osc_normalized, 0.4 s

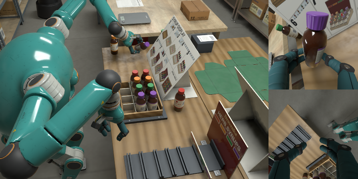R 311 -398 192, 0 0 -100, -76 66 0, 35, tips 0 -27 146, 12 25 147, -12 25 146. L 537 309 83, 63 29 -72, -35 -73 -59, 40, tips 0 29 144, 12 -29 146, -12 -29 146. Base. Camera 291 -908 856, 13 73 -67, 99 -17 1

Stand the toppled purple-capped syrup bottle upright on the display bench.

[0.000, 0.000, 0.000, 0.000, 0.000, 0.000, 0.45, 0.000, 0.000, 0.000, 0.000, 0.000, 0.000, 0.000, 0.000, 0.000, -0.039, -0.112, -0.012, -0.232, -0.244, 0.288, 0.60, 0.000, 0.000, 0.000, 0.000, 0.000, 0.000, 0.000, 0.000, 0.000, 0.000, 0.000, 0.000]
